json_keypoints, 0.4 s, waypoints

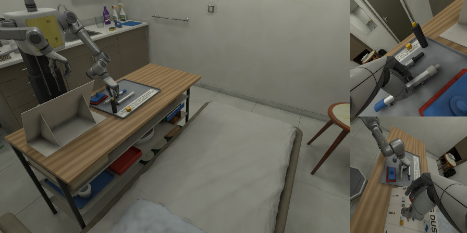R 578 -250 1124, -11 -24 -97, 41 87 -26, 36, tips 14 25 134, 25 76 136, 6 77 136, -11 78 131. L 636 57 844, 0 0 -100, -100 -1 0, 15, tips 16 -35 134, 25 -67 135, 7 -67 135, -11 -44 66. Base. Camera 1726 -875 1630, -41 70 -58, 86 51 0
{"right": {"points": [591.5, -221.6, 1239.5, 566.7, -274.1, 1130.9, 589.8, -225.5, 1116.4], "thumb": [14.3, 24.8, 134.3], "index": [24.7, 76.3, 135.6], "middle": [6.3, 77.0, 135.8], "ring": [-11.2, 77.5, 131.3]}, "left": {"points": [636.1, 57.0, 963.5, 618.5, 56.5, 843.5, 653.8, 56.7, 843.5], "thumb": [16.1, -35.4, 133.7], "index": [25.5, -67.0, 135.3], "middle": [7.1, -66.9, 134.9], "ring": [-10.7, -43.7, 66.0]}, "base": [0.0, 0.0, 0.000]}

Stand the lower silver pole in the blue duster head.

{"right": {"points": [591.4, -221.5, 1239.6, 566.7, -274.0, 1130.9, 589.7, -225.5, 1116.5], "thumb": [14.6, 24.8, 134.4], "index": [24.7, 76.3, 136.1], "middle": [6.3, 76.4, 135.3]}, "left": {"points": [634.8, 59.2, 982.2, 624.8, 56.0, 862.2, 645.6, 56.2, 862.3], "thumb": [19.1, -63.4, 122.2], "index": [23.3, -51.9, 129.8], "middle": [5.8, -52.4, 128.4], "ring": [-10.8, -45.2, 61.1]}, "base": [0.0, -0.1, 0.000]}
